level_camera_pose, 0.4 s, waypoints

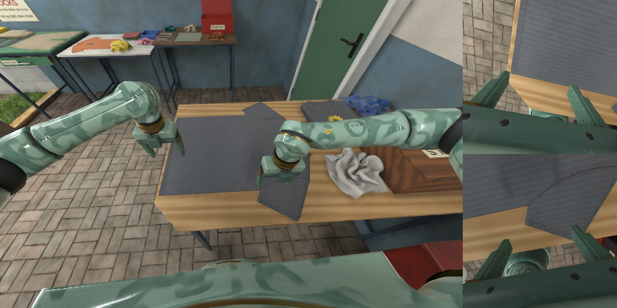R 145 467 247, 0 100 0, 100 0 8, 92. L -221 420 332, 0 100 0, 100 0 8, 91. Base. Head -5 52. Camera 1402, 0 79 61, 100 0 0
R536617312500600500600500508092 L445605333500600500600500508091 B500500500 E500500

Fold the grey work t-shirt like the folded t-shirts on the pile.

R547622305500600500600500509074 L438616324500600500600500509073
